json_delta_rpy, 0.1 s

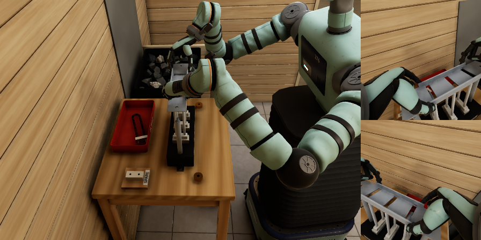R 562 -51 253, 7 52 -85, 99 -15 -1, 33, tips 12 8 105, 13 69 105, 5 38 53. L 584 101 254, -8 -53 -85, -99 15 0, 32, tips 13 -9 105, 13 -69 105, 6 -38 52. Base. Camera 616 813 791, -4 -75 -66, -99 10 -5

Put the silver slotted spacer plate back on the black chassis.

{"right": {"position": {"x": 0.4, "y": 0.6, "z": -0.6}, "grip": 0.21}, "left": {"position": {"x": 0.3, "y": 1.4, "z": -1.5}, "grip": 0.21}}
